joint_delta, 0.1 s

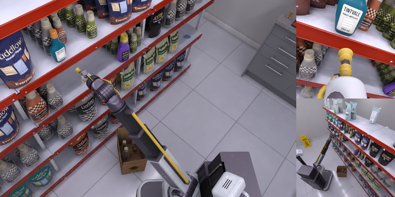R joints 33 136 156 135 -14 -51 156, 637 -425 1429, 71 -70 -8, -55 -63 55, 40. Torso joints 388. Camera 436 368 2390, -11 -55 -83, -99 5 10

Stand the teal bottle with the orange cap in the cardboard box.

R500499499499500501500500 T523
